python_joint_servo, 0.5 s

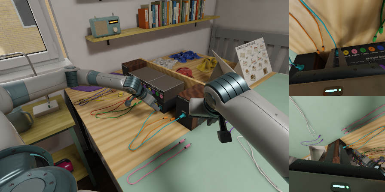R joints 77 76 -63 131 78 -73 35, 558 -351 202, 53 20 -82, -35 94 1, 21. L joints 80 16 -90 93 49 -70 64, 729 -50 43, 54 -19 -82, 34 94 0, 12. Torso joints 666. Base. Camera 89 -425 595, 69 49 -53, 55 -83 -7
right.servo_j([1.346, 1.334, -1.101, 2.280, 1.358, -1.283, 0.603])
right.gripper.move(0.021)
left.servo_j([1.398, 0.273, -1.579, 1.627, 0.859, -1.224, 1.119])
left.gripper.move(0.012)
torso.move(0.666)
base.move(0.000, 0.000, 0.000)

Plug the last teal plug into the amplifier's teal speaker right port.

right.servo_j([1.344, 1.332, -1.103, 2.272, 1.358, -1.279, 0.597])
left.servo_j([1.396, 0.246, -1.573, 1.556, 0.867, -1.195, 1.080])
left.gripper.move(0.000)
base.move(0.000, 0.000, 0.001)
